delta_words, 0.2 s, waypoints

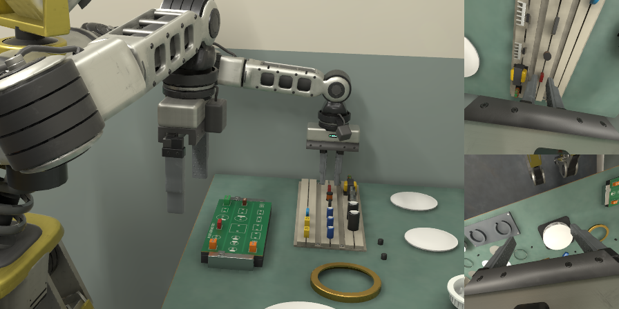R -49 341 850, 0 100 0, 20 0 98, 110. L 225 568 1466, 0 100 0, -99 0 12, 19. Base. Camera 1411, 1 33 94, 100 -2 0

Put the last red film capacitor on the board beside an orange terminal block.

R right 0 L down 15 tipaway 0 B500500500
